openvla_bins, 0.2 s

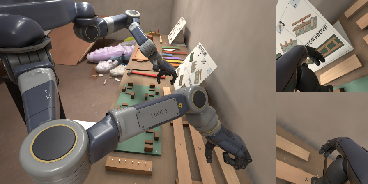R 252 206 475, 5 90 43, 97 5 -23, 57, tips 15 11 124, 24 83 125, 6 83 125, -10 40 66, -22 39 60. L 158 -58 913, -2 68 73, -100 2 -6, 57, tips 15 -11 124, 24 -82 125, 6 -83 125, -10 -40 66, -21 -39 60. Base. Camera 573, 3 -84 -55

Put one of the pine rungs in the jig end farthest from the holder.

148 134 160 133 110 128 152 128 128 128 128 128 128 128 128 128 128 128 128 128 128 128 127 136 154 141 141 140 151 128 128 128 128 128 128 128 128 128 128 128 128 128 128 128 128 128 128
